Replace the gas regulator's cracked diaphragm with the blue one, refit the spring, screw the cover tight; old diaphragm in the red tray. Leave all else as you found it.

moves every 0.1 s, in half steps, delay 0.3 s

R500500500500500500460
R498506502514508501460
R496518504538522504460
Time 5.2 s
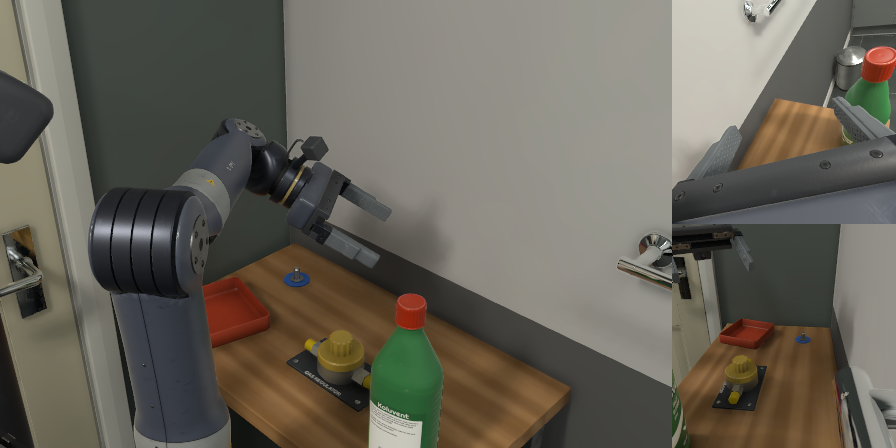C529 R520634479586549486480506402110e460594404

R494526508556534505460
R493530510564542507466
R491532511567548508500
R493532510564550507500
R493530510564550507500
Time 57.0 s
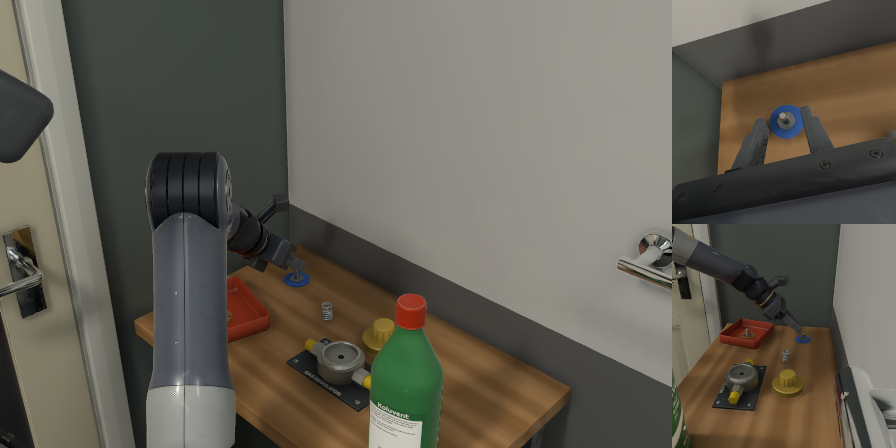C529 R483695560547568556577500436040e459607457

R511524513
R511524513
R509522512
R507518510
R504510504
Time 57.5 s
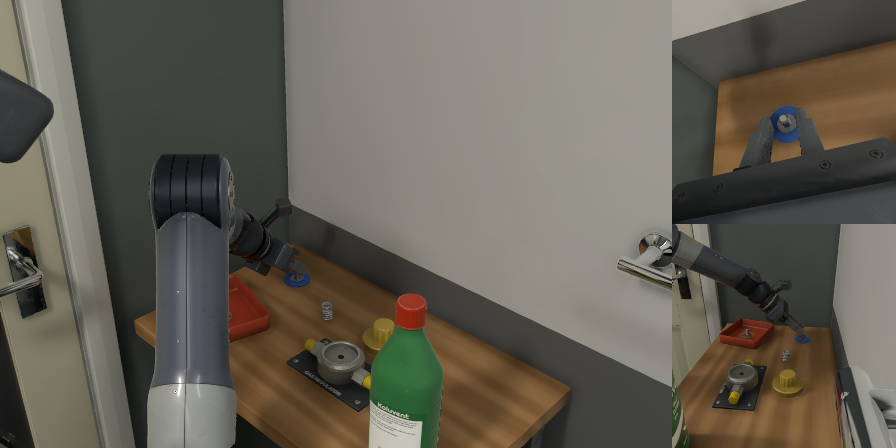C529 R485698563547568556577499436028e459609460

hold
hold
R502498498500500500472
hold
hold
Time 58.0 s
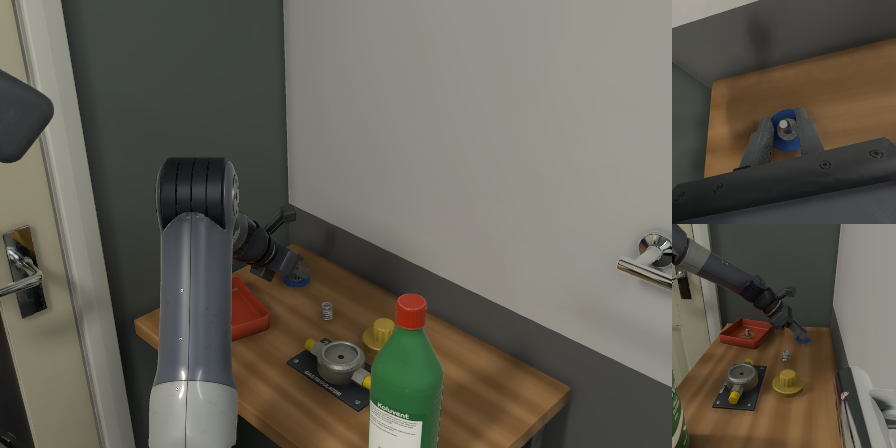C529 R486703565547568556577499436028e460612464

hold
hold
hold
hold
hold
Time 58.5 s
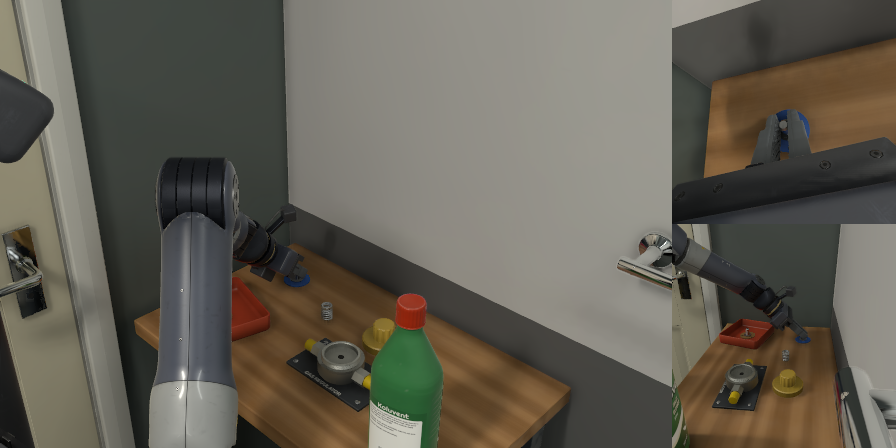C529 R486703565547568556577499436011e460612464

hold
hold
R500498496
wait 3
R500486498
R502470496
R505448486502506502500
R510432471502510500500
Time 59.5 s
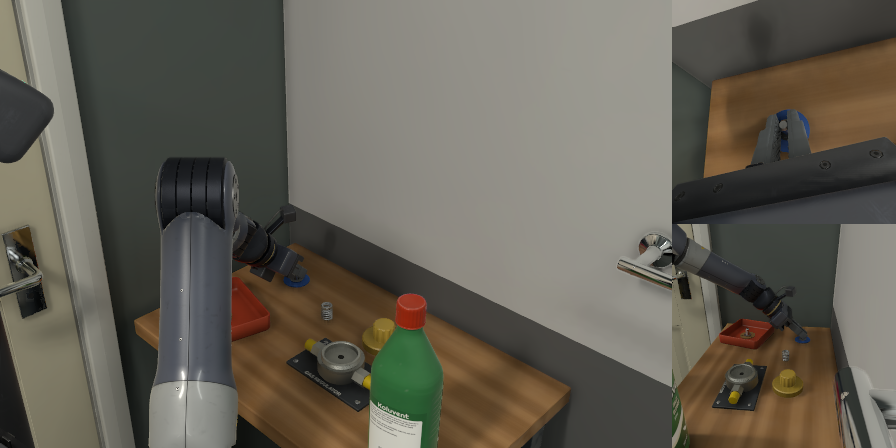C529 R486703565547568556577499436011e460612464

R517436445500512500500
R526452420500514500500
R531470406500514500500
R533486400498512500500
R533496398498512500500
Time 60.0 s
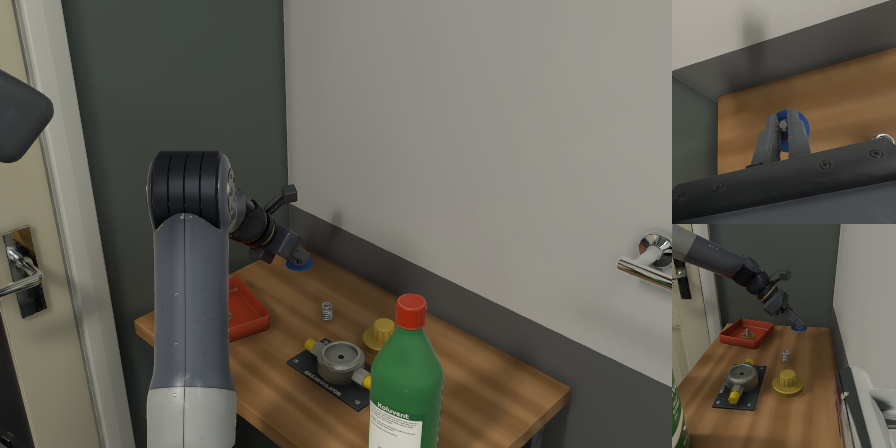C529 R489688556550568553572500431011e460606454

R531500400500512500500
R533500400500512500500
R533500400500512500500
R531500400500510500500
R531500402498510500500
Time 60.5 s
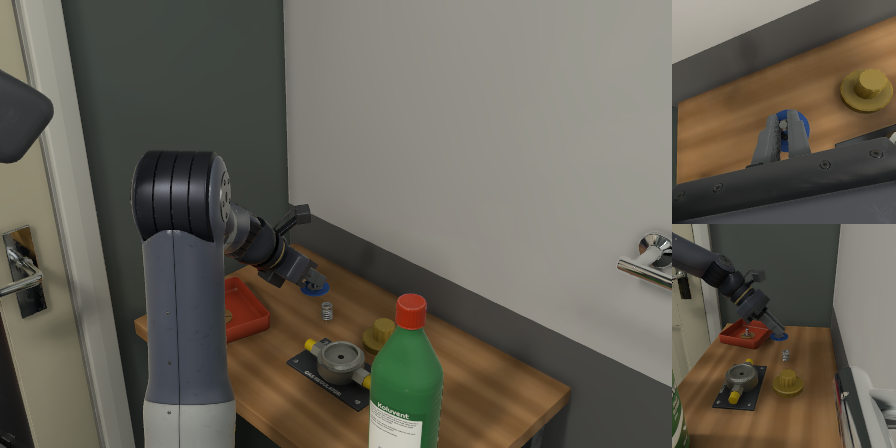C529 R497686529556568547564500423011e462597434

R531504402498510500500
R529510408500510500500
R522516431500510500500
R514518455498510500500
R507512480
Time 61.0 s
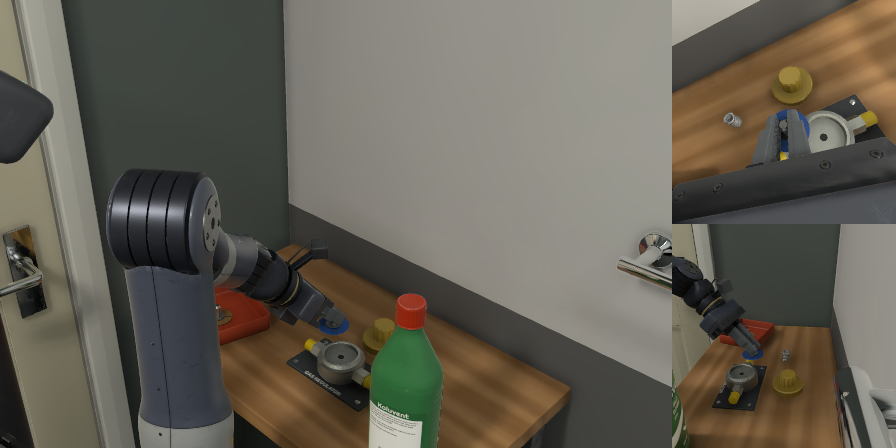C529 R506686502560568542557500418011e461594414

R502504494500504500500
hold
hold
R502500500
hold
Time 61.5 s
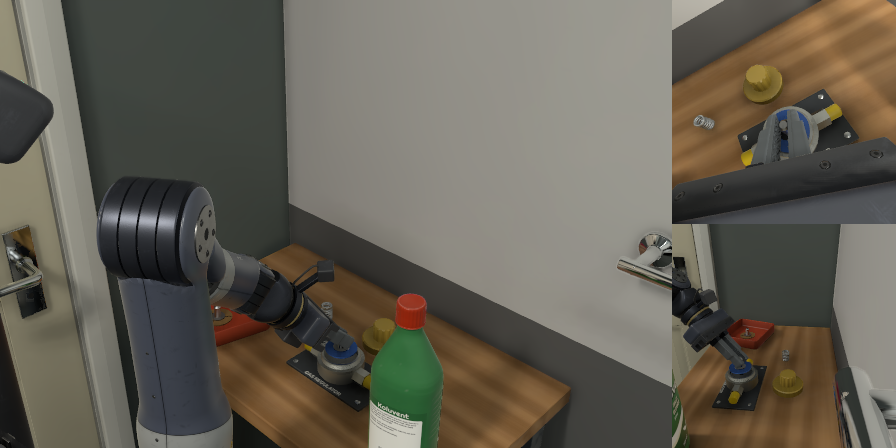C529 R508689494563568537551500414011e461593409

R500504500
R500512500
R500520500
R500522498
R500516498
R502508498
hold
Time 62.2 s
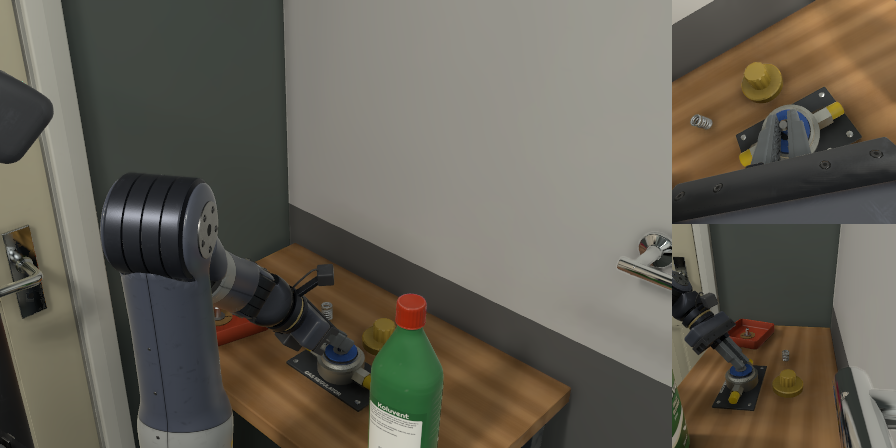C529 R508692494563568537551500414011e461593412

hold
R500502498500500500517
hold
hold
hold
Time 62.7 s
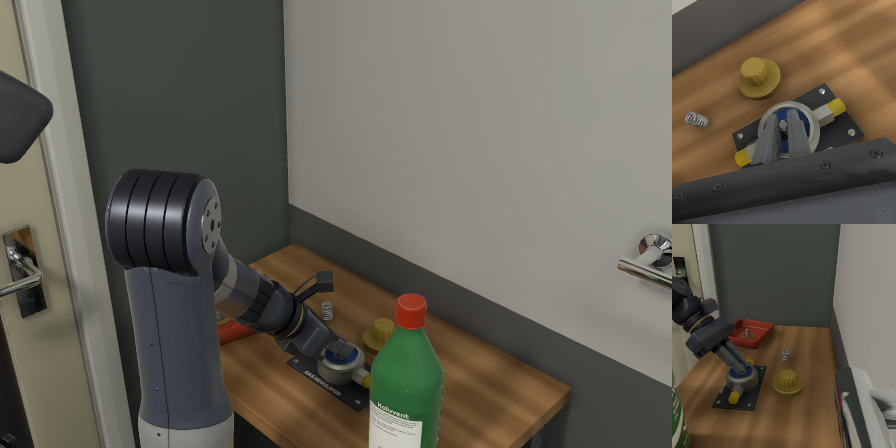C529 R508694494563568538551500414011e461594414

hold
hold
R502498500
R502498500
hold
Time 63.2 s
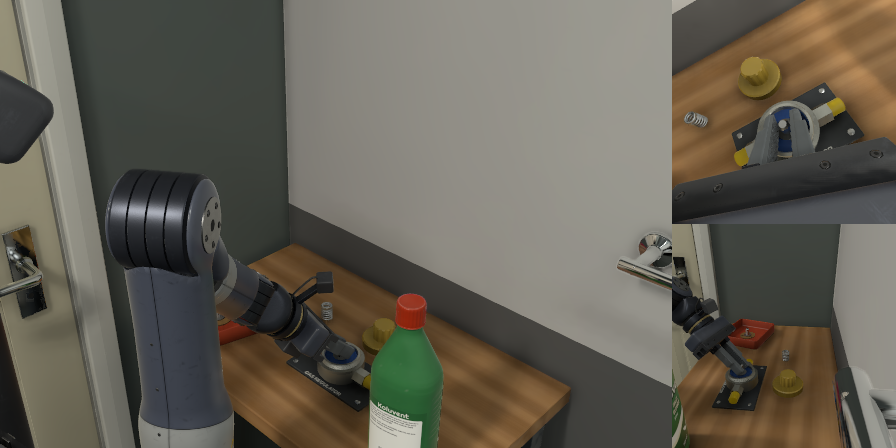C529 R508694494563568538551500414025e461594414

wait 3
R502500500
hold
hold
R500500500
hold
R500496500
R500480500
R500462504500498500512
R493450522500494500500
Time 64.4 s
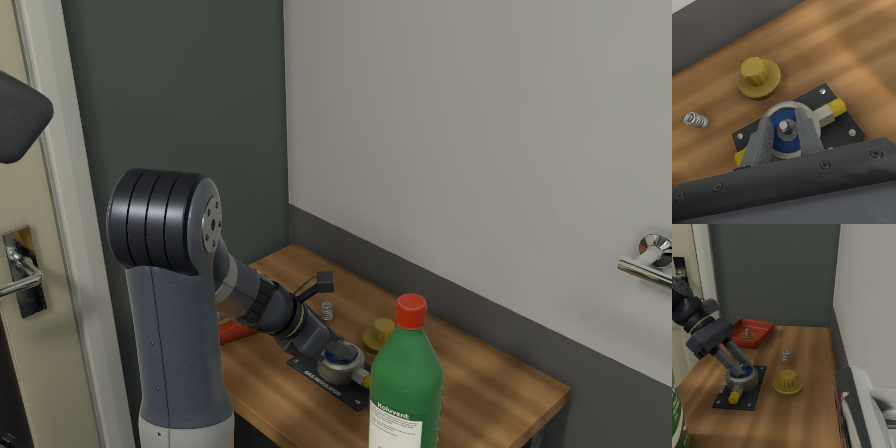C529 R508694495563568538551500414028e461594414

R486446547498490502500
R480460575498490502500
R475482593500490502500
R471502600500490502500
R471516598500488500500
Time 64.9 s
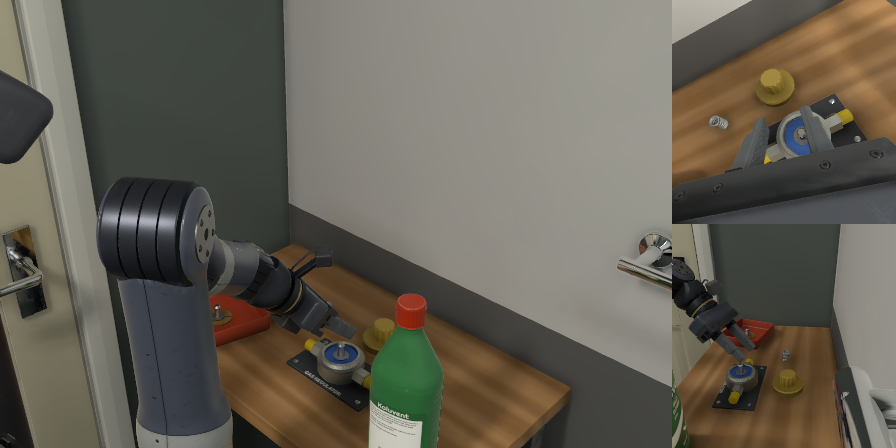C529 R507684500561569540555500416040e461593409

R474540581500488502500
R481558561500488502500
R490556535500490502500
R495542512500494502500
R500522500
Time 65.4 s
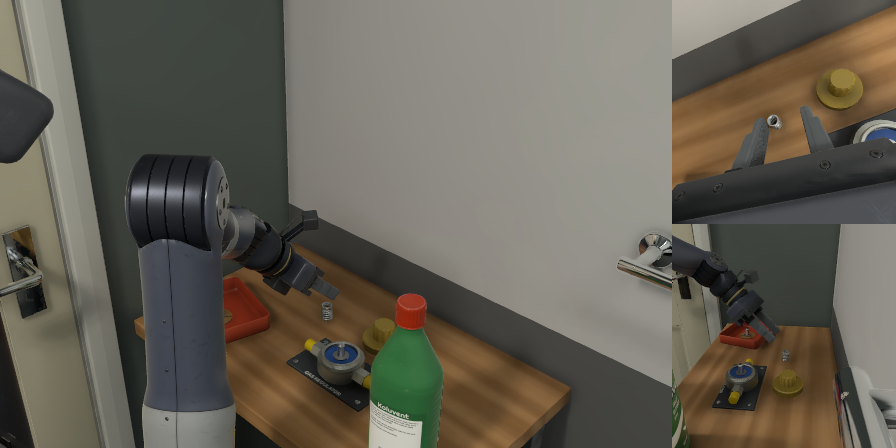C529 R499688527555570545564500423040e462597434

R500506498
hold
hold
hold
hold
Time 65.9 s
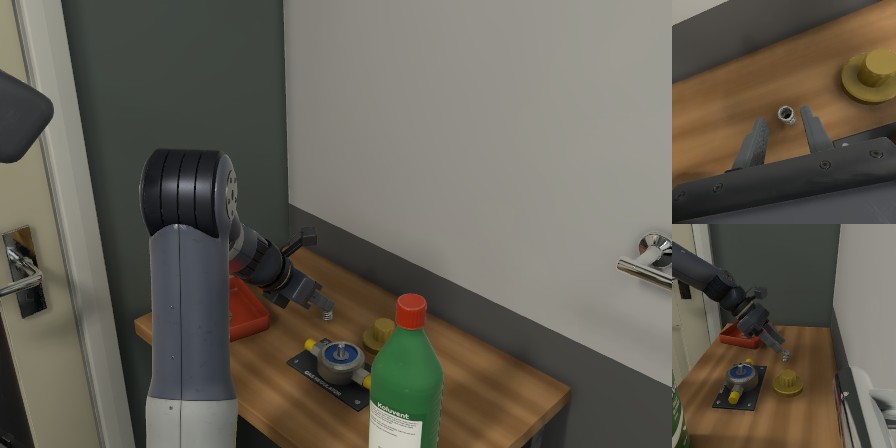C529 R497696530553571547567500425040e463599439

R508510502500500500495
R512522507
R515528511
R515524511
R512522507
R510520505
R506510504
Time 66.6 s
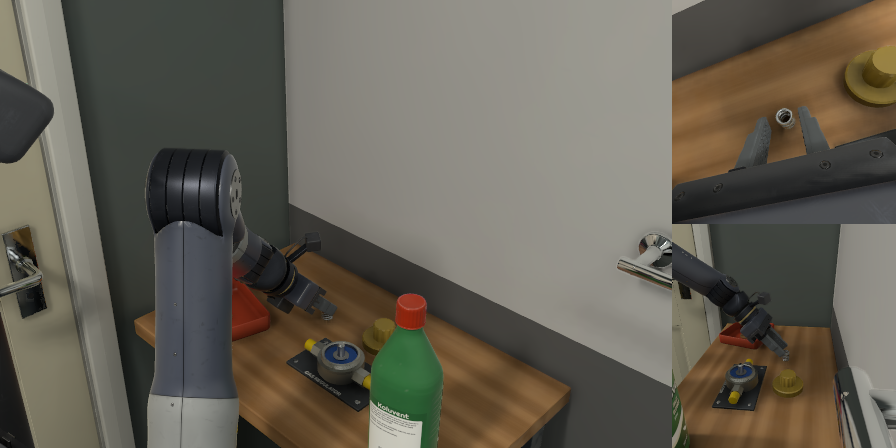C529 R500701532553571547567500425035e464601444

hold
hold
R500498498500500500465
hold
hold
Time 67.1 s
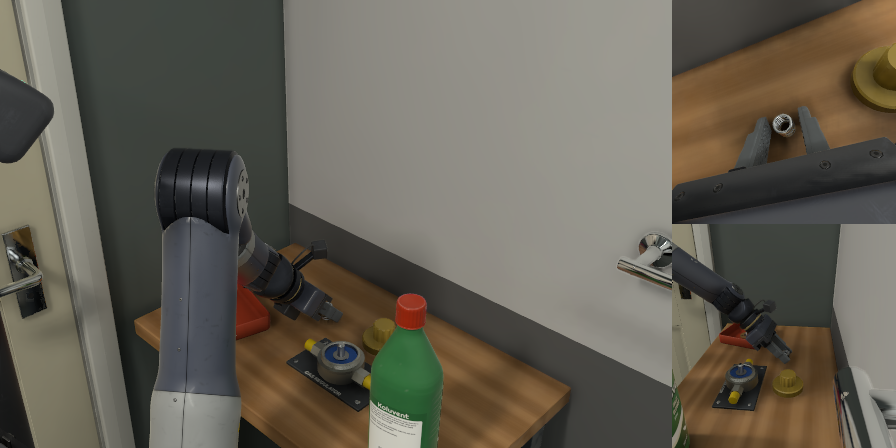C529 R502704534553571547567500425035e465602447

hold
hold
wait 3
R502488498
R502472498
R502452494500502500500
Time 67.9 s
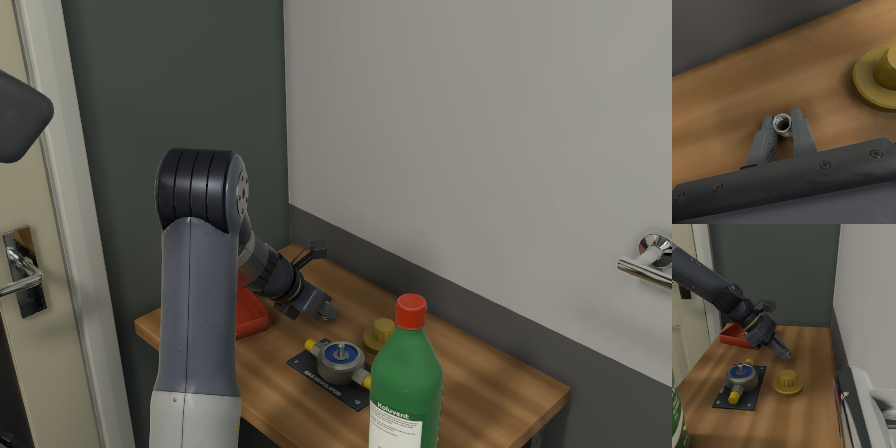C529 R502704534553571547567500425019e465602447

R503434486500506500500
R506426468500510500500
R509430449500510500500
R512448429500510500500
R515466415500510500500
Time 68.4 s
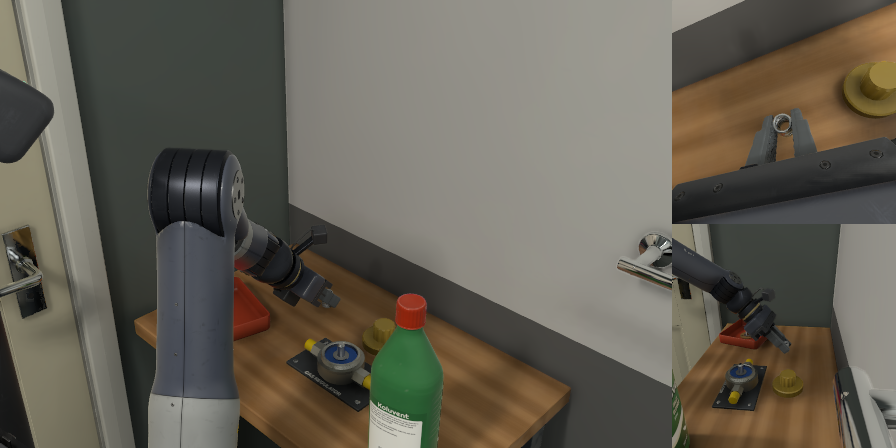C529 R502695533554571546565500424019e464599440

R515484409500510500500
R515496407500508500500
R515506413500508500500
R514510419498508500500
R511514441498508498500
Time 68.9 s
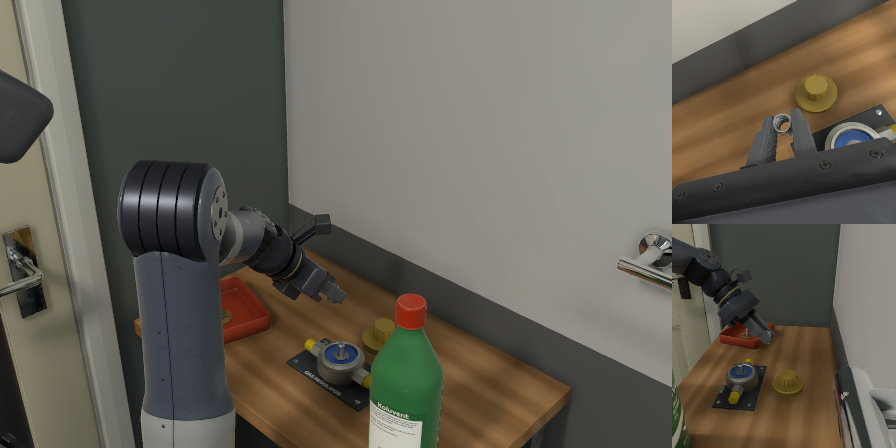C529 R505682513557571541558501418019e462594419

R506518464500508500500
R503512484
R502504494
hold
hold
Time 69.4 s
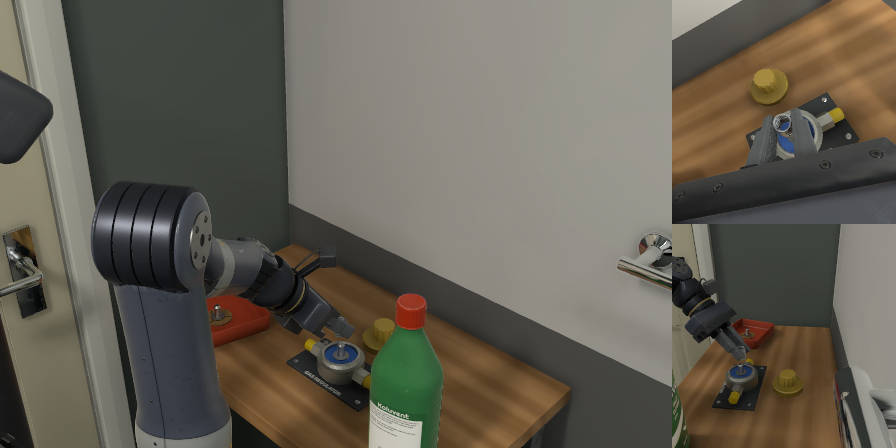C529 R508685495560571537552500415019e460593407

R500508500
R500516500
R502522500
R502526500
R500526500
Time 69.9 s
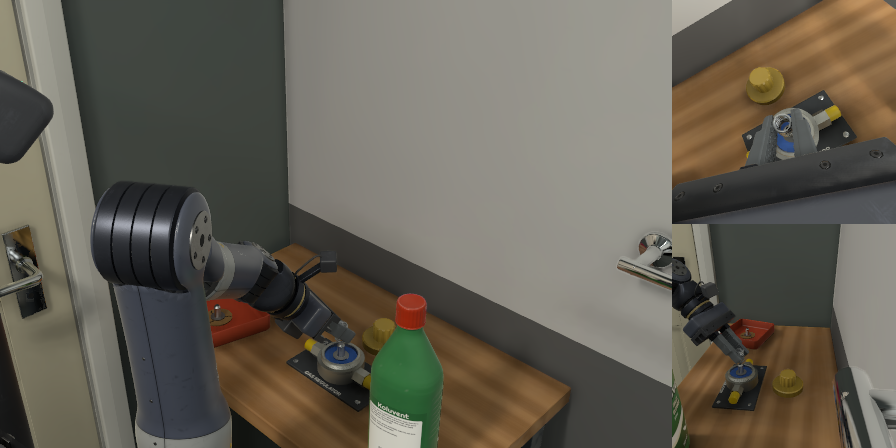C529 R508687494560571537551500414019e460593407

R500522498
R500512498
hold
hold
hold
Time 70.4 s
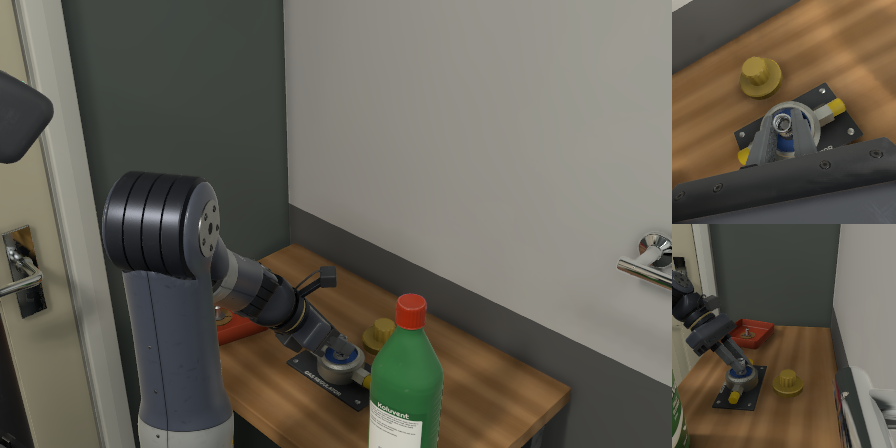C529 R508693494560571537552500414019e461593413

R502500500500500500515
hold
hold
hold
hold
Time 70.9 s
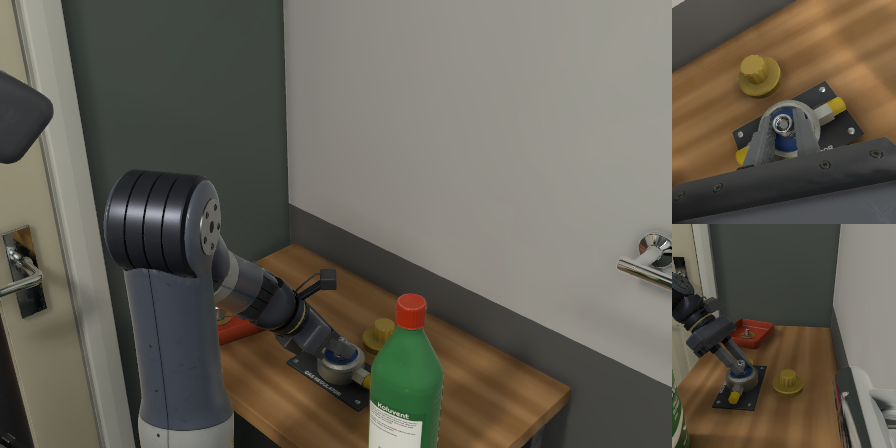C529 R508694494560571537552500414028e461593413

hold
R500478498
R502462500498500502523
R504468504491496511500
R509482510483492521500
R519490521479490527500
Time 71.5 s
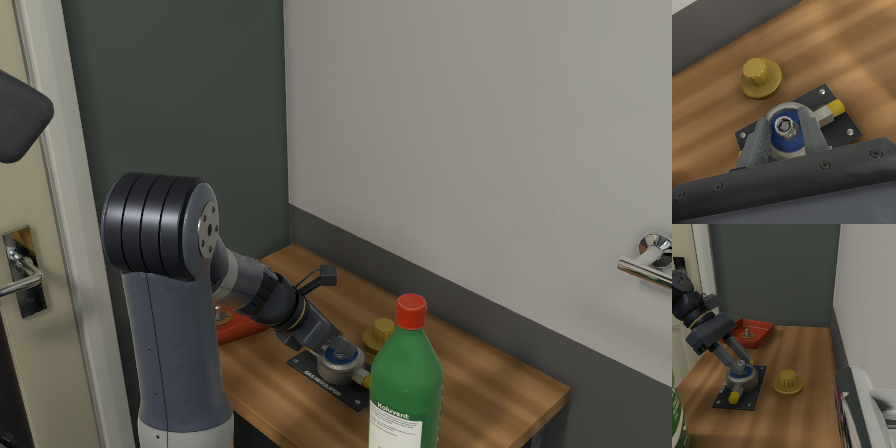C529 R508690494560571536552500414034e461593410

R530494532479490527500
R541498546479490527500
R547502554479490527500
R547506552479488527500
R540510544479488527500
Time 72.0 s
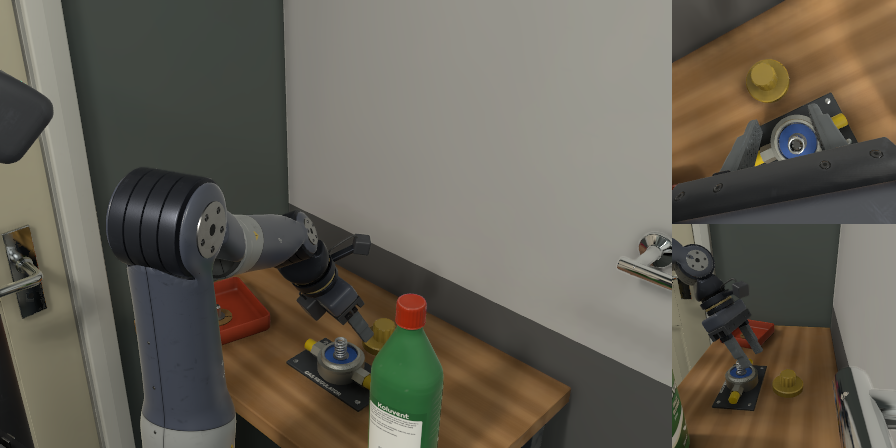C529 R513687500541587527558498419057e462594414

R532514534479490527500
R523518525479490527500
R513522513479490527500
R504522504481492523500
R500514500489496515500
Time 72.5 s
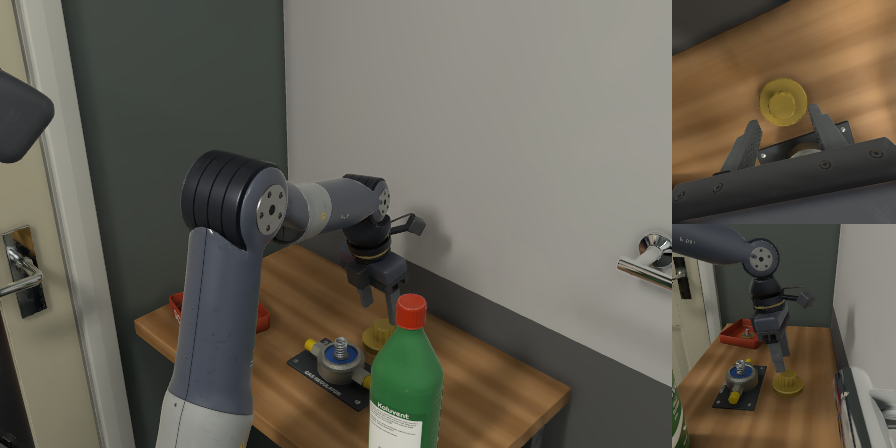C529 R524690512514598511566498425057e476599436

hold
hold
hold
hold
hold
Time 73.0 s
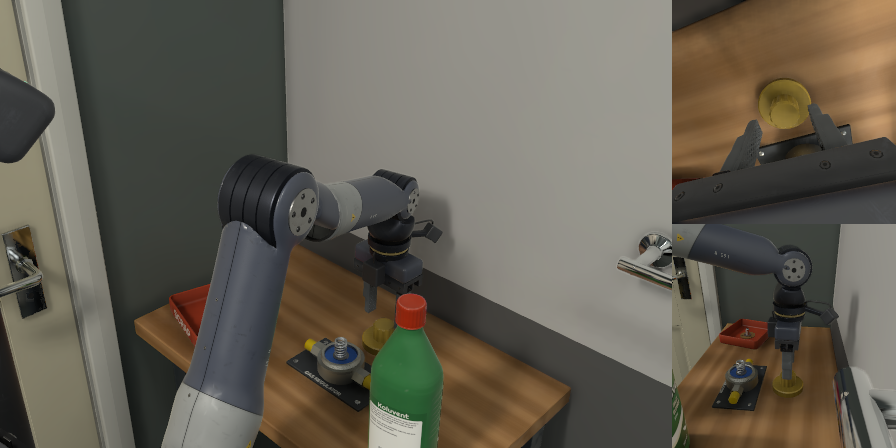C529 R525694514499600500570500429057e484605446

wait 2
R500518496500500500494
R500534496
R500540498
R500532498
R500518498
hold
